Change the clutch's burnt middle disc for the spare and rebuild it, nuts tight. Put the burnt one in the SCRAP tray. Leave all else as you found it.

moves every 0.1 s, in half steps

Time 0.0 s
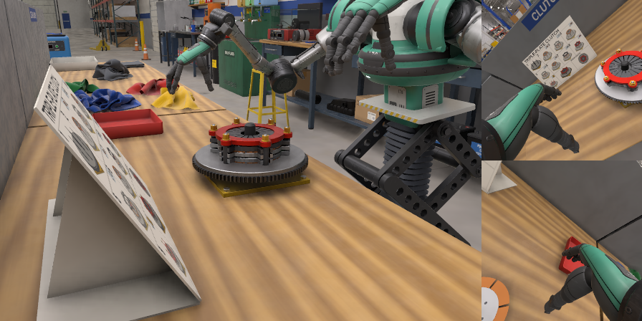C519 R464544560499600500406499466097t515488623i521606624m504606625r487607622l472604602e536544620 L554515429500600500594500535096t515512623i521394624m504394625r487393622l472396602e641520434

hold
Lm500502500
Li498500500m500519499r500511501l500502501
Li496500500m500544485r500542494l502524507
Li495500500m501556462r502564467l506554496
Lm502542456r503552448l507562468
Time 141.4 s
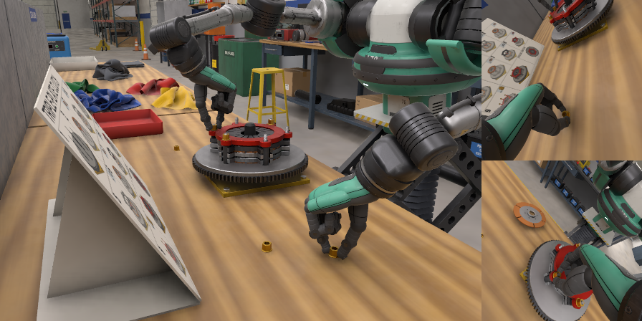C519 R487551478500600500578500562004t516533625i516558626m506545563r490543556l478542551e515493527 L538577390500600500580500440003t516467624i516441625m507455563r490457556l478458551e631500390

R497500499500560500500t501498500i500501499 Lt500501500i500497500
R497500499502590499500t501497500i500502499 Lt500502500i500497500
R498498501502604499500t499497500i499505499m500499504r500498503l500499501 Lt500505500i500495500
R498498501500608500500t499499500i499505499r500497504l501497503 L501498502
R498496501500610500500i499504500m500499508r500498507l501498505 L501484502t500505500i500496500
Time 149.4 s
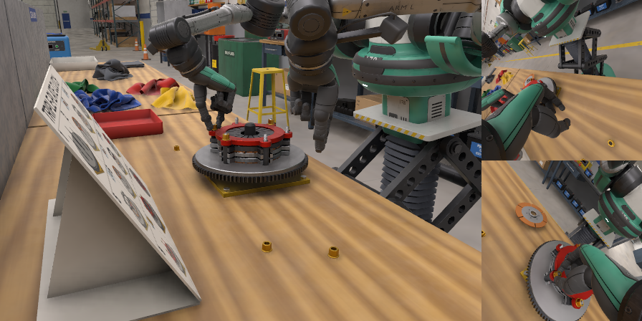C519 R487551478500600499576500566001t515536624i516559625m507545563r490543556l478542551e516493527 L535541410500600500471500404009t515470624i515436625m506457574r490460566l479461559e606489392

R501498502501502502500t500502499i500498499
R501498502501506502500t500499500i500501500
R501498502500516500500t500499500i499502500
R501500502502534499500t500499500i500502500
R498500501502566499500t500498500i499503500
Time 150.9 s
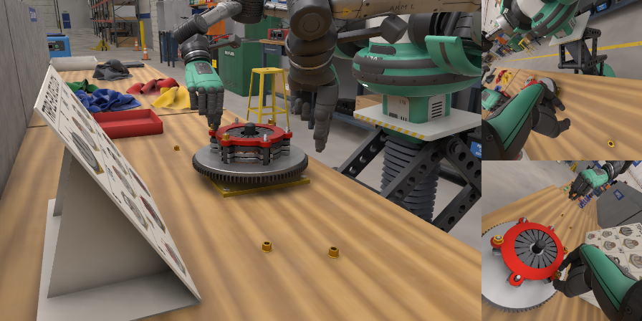C519 R487551479500600501528501404009t515530625i515564625m506543572r490541563l478539557e507484576 L535541410500600500471500404009t515470624i515436625m506457574r490460566l479461559e606489392

R502496499498590501500r500500502l501500502e530408509
R504500498500580500500m500501502
R503500496500574500500e556372435
R502498499500566500500r500499501e561384421
R500496504501554502500e547428444
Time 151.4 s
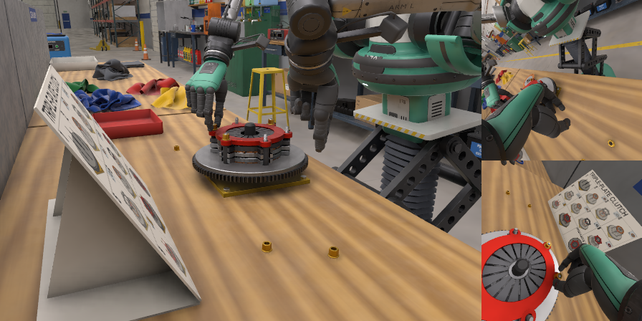C519 R487551478501600500457501410010t515530625i515564625m506544574r490541566l479539559e518457568 L535541410500600500471500404009t515470624i515436625m506457574r490460566l479461559e606489392

R502500504501548502500e526468465
R499500503500546500500e511488478
R498500501500556500500e494508489
R499500498502578499500e474532494
R502500499502596499500e460556486
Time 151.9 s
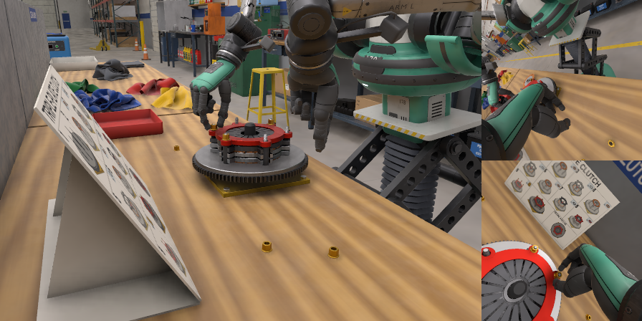C519 R487551479501600500418501443010t515530625i515564625m506544575r490540566l479539559e519456563 L535541410500600500471500404009t515470624i515436625m506457574r490460566l479461559e606489392

R500498500500602500500e461562467
R500502500502606499500
R502502499502606499500e496530418
R504500498503608501500e488554424
R503502501504608498500e485570428
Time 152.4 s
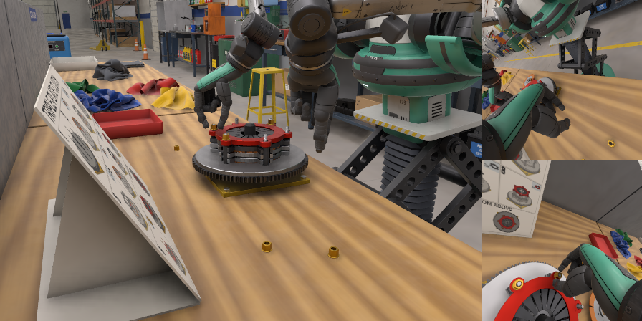C519 R487550478499600499406500535010t515530625i515564625m506544575r490540566l479539559e513469548 L535541410500600500471500404009t515470624i515436625m506457574r490460566l479461559e606489392

R504502503503608496500
R504504503503608496500e510542428
R503500501502608499500
R504500500502608499500e514542442
R504502500501588497500
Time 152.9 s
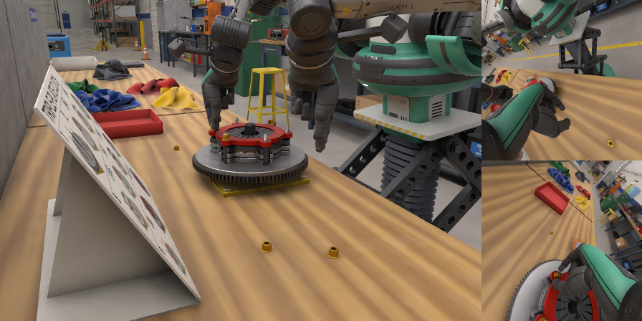C519 R487550479499600500479500598010t515530625i515564625m506544575r490540566l479539559e515481532 L535541410500600500471500404009t515470624i515436625m506457574r490460566l479461559e606489392

R500500500501546497500
R499500503
hold
hold
Rt499506500i500495500
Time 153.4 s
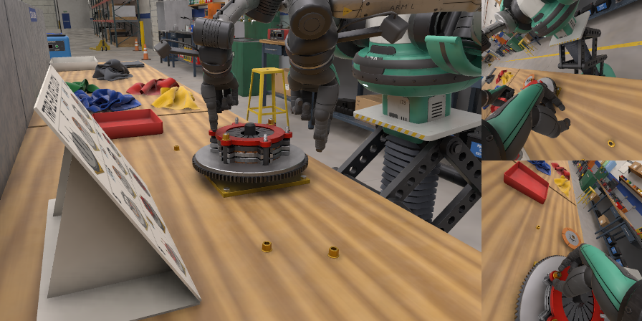C519 R487551479501600500499500600010t515530625i515564625m506544575r490540566l479539559e516484529 L535541410500600500471500404009t515470624i515436625m506457574r490460566l479461559e606489392

R500500500500498500500
R500500500498496501500t500506500i501495500
R502498499498494501500t500502499i500495500
R502498499500486500500t501505498i501496499m500500499
R500500500500470500500t501510497i501491497m500500497r500501498l500500499
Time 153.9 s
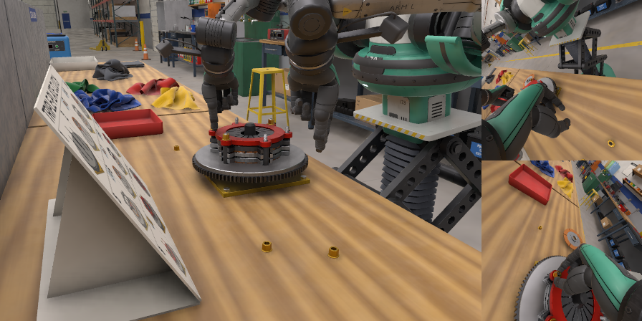C519 R487551479500600500493500600003t515534625i515560626m506544574r490540566l479539559e515483530 L535541410500600500471500404009t515470624i515436625m506457574r490460566l479461559e606489392

R500500500500438500500t501515495i502486494r500500497l500500497
R500498500498410501500t501515495i502486494m500500497l501500497
R501498502498396501500i503485494m500500497r500500497
R501498502498392501500m500500497r500500497l501501498
R498498501498392501500m500500497l500500498
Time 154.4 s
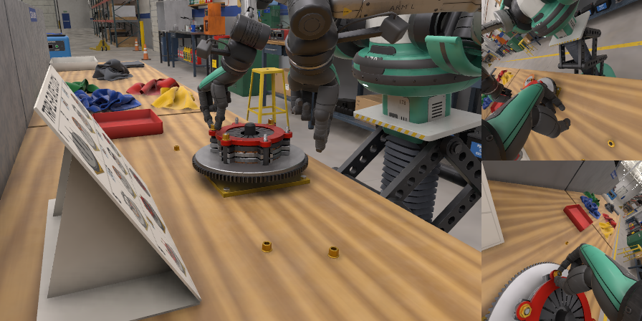C519 R487551479500600500424500565000t515536624i516559625m507544570r490540562l479540556e512475542 L535541410500600500471500404009t515470624i515436625m506457574r490460566l479461559e606489392

R498498501498394501500i502485495m500500497r500500497l500500498e481490590
R498496501498394501500m500500497l500500498
R497498499498396501500
R497498499498400501500m500500497r500501497l500501498e497500591
R499496498498404501500
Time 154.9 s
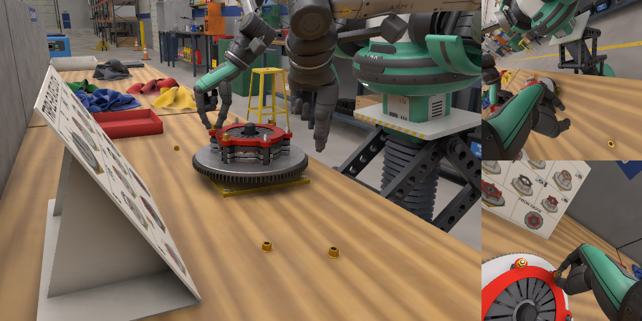C519 R487551479500600500403500475001t515536624i516558625m507544566r490540559l479540553e509474566 L535541410500600500471500404009t515470624i515436625m506457574r490460566l479461559e606489392

R499496498498410501500
R499498498497416499500m500501498r500501499l500501499e503514560
R499498498497422499500
R499496498498426501500
R499496498498428501500r500501499
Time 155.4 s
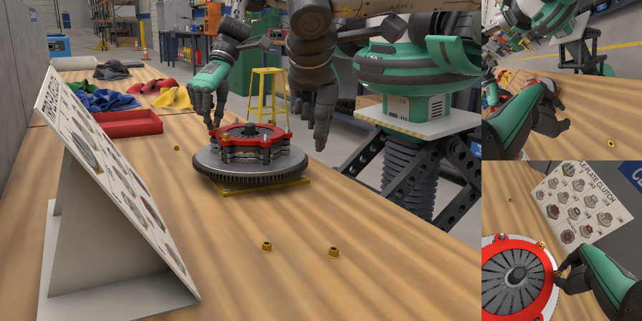C519 R487551479500600501448501415002t515536624i516558625m507545563r490542557l478542551e509478580 L535541410500600500471500404009t515470624i515436625m506457574r490460566l479461559e606489392

R499496498498428501500
R499496498498428501500
R499498498498426501500
R502498499500422500500
R502498499500418500500e486544462
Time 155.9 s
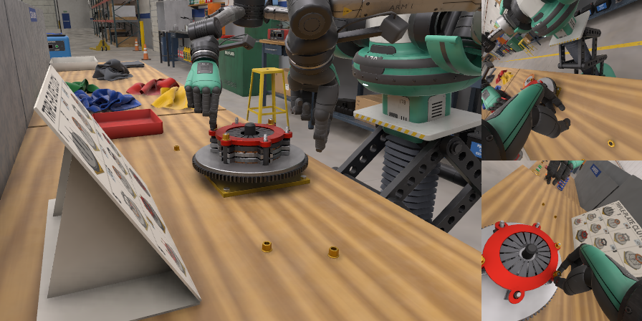C519 R487551478499600500512500401002t516535624i516558625m507545563r490542556l478542551e507491581 L535541410500600500471500404009t515470624i515436625m506457574r490460566l479461559e606489392

R502498499500410500500
R502498499500404500500
R502498499500400500500e492522406
R502498499500396500500
R503500501502394499500e508506379
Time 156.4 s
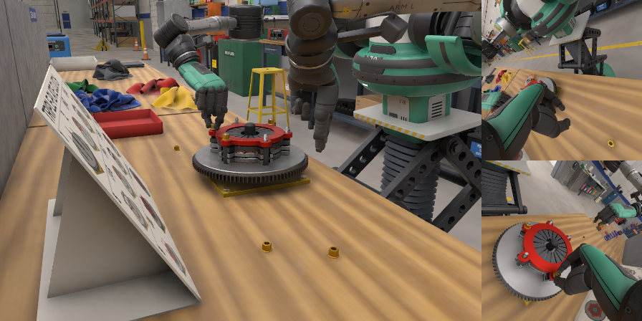C519 R487551478499600499584500446002t516536624i516559626m507545563r490542556l478542551e504499561 L535541410500600500471500404009t515470624i515436625m506457574r490460566l479461559e606489392

R504500500503392501500e521494377
R504498500501390502500
R503498501501390502500
R504500503504398503500e541480404
R504500503505406504500e541456425
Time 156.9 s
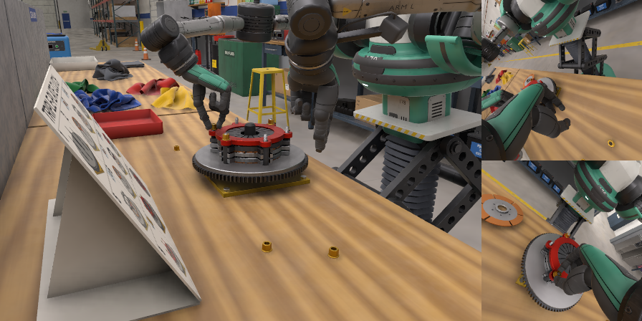C519 R487551478501600498592500538002t516536624i516558625m507545563r490542556l478542551e512497532 L535541410500600500471500404009t515470624i515436625m506457574r490460566l479461559e606489392

R504498503504430503500t499514495r499501500e530460451
R502498504503464501500
hold
hold
hold
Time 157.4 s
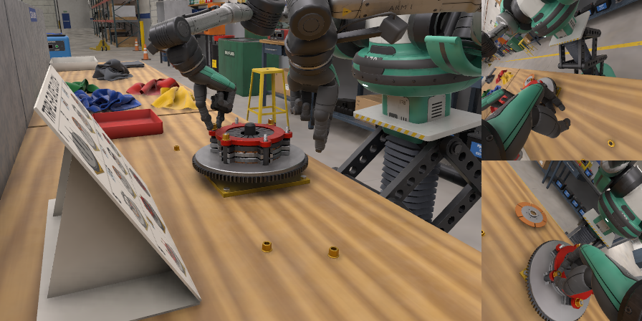C519 R487551478501600499576500566002t515536624i516558625m507545563r489543556l478542551e516492526 L535541410500600500471500404009t515470624i515436625m506457574r490460566l479461559e606489392

hold
R501498502501502502500t500511497i502489496
R501498502501504502500t500504499i501496499
R501498502500512500500t500499500i500501500
R501500502500528500500i500502500e489514513
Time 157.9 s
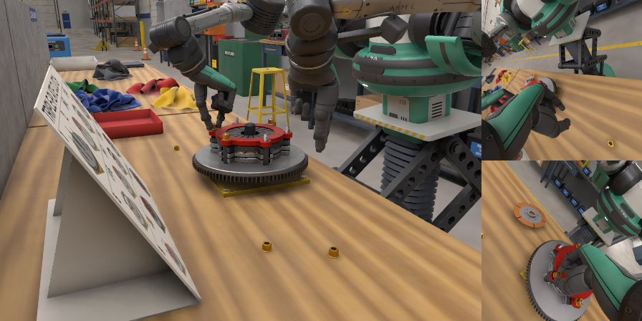C519 R487550478500600500578500562004t515534625i516559626m507545563r489543556l478542551e515492527 L535541410500600500471500404009t515470624i515436625m506457574r490460566l479461559e606489392

R498500501502560499500t500499500i499502500
R496500502502590499500t500498500i499503500
R496500502500606500500t500497500i499504500
R499498503500608500500t501497500e461486611
R499496503499608498500t500498500m500500502r500499502l500499501
